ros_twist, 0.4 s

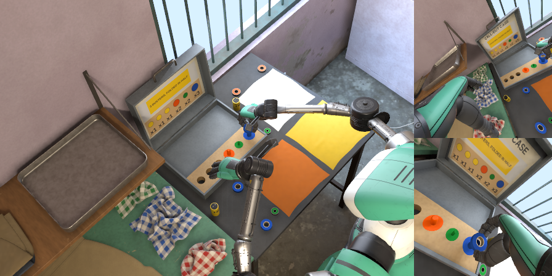R 705 -233 96, -1 0 -100, 99 -15 -1, 36, tips 15 19 125, 24 71 125, 6 70 125, -10 42 56, -22 41 51. L 513 124 395, 0 0 -100, -100 0 0, 96, tips 15 12 123, 21 -106 124, 4 -106 125, -13 -107 122, -28 -104 102. Base. Camera 37 689 1751, 39 -39 -83, -80 -59 -10

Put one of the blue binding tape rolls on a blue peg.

right_twist: {linear: {x: 0.000, y: -0.005, z: -0.012}, angular: {x: 0.00, y: 0.00, z: 0.00}}
right_gripper: {position: 0.021}
right_thumb: {thumb_x: 0.000, thumb_y: 0.000, thumb_z: 0.000}
right_index: {index_x: 0.000, index_y: 0.000, index_z: 0.000}
right_middle: {middle_x: 0.000, middle_y: 0.000, middle_z: 0.000}
right_ring: {ring_x: 0.000, ring_y: 0.000, ring_z: 0.000}
right_little: {little_x: 0.000, little_y: 0.000, little_z: 0.000}
left_twist: {linear: {x: 0.000, y: 0.000, z: 0.000}, angular: {x: 0.00, y: 0.00, z: 0.00}}
left_gripper: {position: 0.096}
left_thumb: {thumb_x: 0.000, thumb_y: 0.000, thumb_z: 0.000}
left_index: {index_x: 0.000, index_y: 0.000, index_z: 0.000}
left_middle: {middle_x: 0.000, middle_y: 0.000, middle_z: 0.000}
left_ring: {ring_x: 0.000, ring_y: 0.000, ring_z: 0.000}
left_little: {little_x: 0.000, little_y: 0.000, little_z: 0.000}
cmd_vel: {linear: {x: 0.000, y: 0.000}, angular: {z: 0.000}}
